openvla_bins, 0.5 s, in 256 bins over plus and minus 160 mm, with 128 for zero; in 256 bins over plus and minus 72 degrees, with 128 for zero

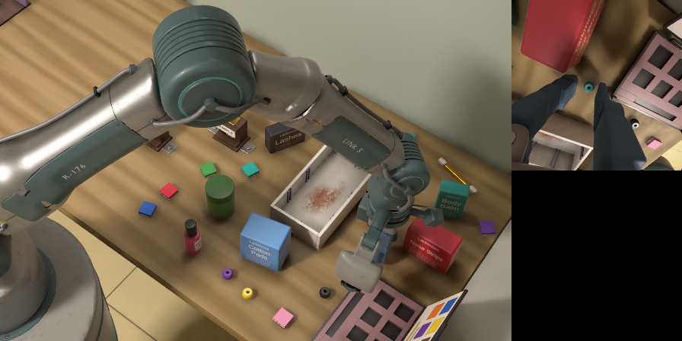R 208 140 1320, 1 59 81, -44 73 -53, 32. Base. Camera 1176, 0 -59 -81

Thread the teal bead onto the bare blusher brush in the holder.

129 132 138 128 128 128 90 128 128 128
